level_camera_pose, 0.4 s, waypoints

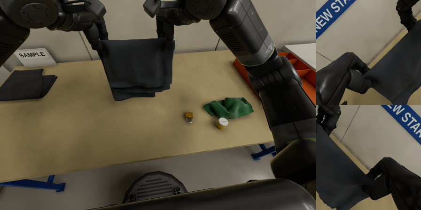R 17 224 422, -10 97 21, -40 -24 89, 4, tips 15 28 124, 21 47 124, 5 47 126, -13 48 122, -28 86 110. L -169 224 396, 4 97 23, -15 24 -96, 4, tips 16 -29 124, 21 -49 125, 4 -48 126, -13 -48 122, -27 -49 109. Base. Head -8 52. Camera 586, 0 81 59, 100 -1 0
R504556355490597521460476589004t500500500i500500500m500500500r500500500l500500500 L458556349504597523485524404004t500500500i500500500m500500500r500500500l500500500 B500500500 E500500

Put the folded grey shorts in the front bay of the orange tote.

R505552361489597523460474588000t504534486i497482491m500490494 L458552354504597525485526404000t503462483i497521490m500510494r500501500l500499500
